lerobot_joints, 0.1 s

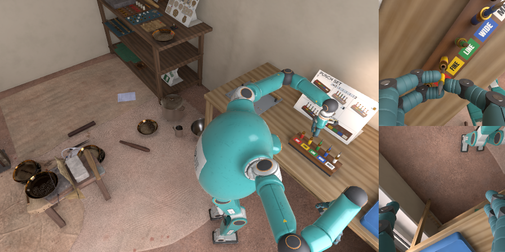R joints 121 120 -97 131 -71 93 125, 277 -402 239, 0 0 -100, 0 100 0, 126, tips 0 -75 146, 12 74 147, -12 74 147. L joints 91 52 -66 102 -91 96 -46, 467 137 156, 3 7 -100, -41 -91 -7, 0, tips 0 10 130, 12 -9 131, -12 -4 129. Torso joints 472. Base. Camera -325 -768 1306, 5 66 -75, 100 -8 0
{"right_j1.pos": 120.7, "right_j2.pos": 120.2, "right_j3.pos": -97.2, "right_j4.pos": 131.4, "right_j5.pos": -70.8, "right_j6.pos": 92.8, "right_j7.pos": 124.5, "right_grip.pos": 100, "right_thumb_x.pos": 0.0, "right_thumb_y.pos": -74.9, "right_thumb_z.pos": 145.6, "right_index_x.pos": 11.5, "right_index_y.pos": 73.6, "right_index_z.pos": 146.7, "right_middle_x.pos": -11.5, "right_middle_y.pos": 73.6, "right_middle_z.pos": 146.7, "left_j1.pos": 90.7, "left_j2.pos": 52.2, "left_j3.pos": -66.2, "left_j4.pos": 102.1, "left_j5.pos": -91.4, "left_j6.pos": 96.3, "left_j7.pos": -45.7, "left_grip.pos": 0, "left_thumb_x.pos": 0.0, "left_thumb_y.pos": 9.6, "left_thumb_z.pos": 129.8, "left_index_x.pos": 11.5, "left_index_y.pos": -9.4, "left_index_z.pos": 131.2, "left_middle_x.pos": -11.5, "left_middle_y.pos": -3.7, "left_middle_z.pos": 128.7, "t1.pos": 471.6, "forward.pos": 0.0, "left.pos": 0.0, "turn_left.pos": 0.0}

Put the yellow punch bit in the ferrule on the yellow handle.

{"right_j1.pos": 120.7, "right_j2.pos": 120.2, "right_j3.pos": -97.2, "right_j4.pos": 131.4, "right_j5.pos": -70.8, "right_j6.pos": 92.8, "right_j7.pos": 124.5, "right_grip.pos": 100, "right_thumb_x.pos": 0.0, "right_thumb_y.pos": -74.9, "right_thumb_z.pos": 145.6, "right_index_x.pos": 11.5, "right_index_y.pos": 73.6, "right_index_z.pos": 146.8, "right_middle_x.pos": -11.5, "right_middle_y.pos": 73.6, "right_middle_z.pos": 146.8, "left_j1.pos": 90.5, "left_j2.pos": 52.4, "left_j3.pos": -66.2, "left_j4.pos": 102.2, "left_j5.pos": -91.5, "left_j6.pos": 96.2, "left_j7.pos": -45.8, "left_grip.pos": 0, "left_thumb_x.pos": 0.0, "left_thumb_y.pos": 5.7, "left_thumb_z.pos": 127.4, "left_index_x.pos": 11.5, "left_index_y.pos": -3.2, "left_index_z.pos": 128.1, "left_middle_x.pos": -11.5, "left_middle_y.pos": -3.5, "left_middle_z.pos": 128.5, "t1.pos": 471.6, "forward.pos": 0.0, "left.pos": 0.0, "turn_left.pos": 0.0}
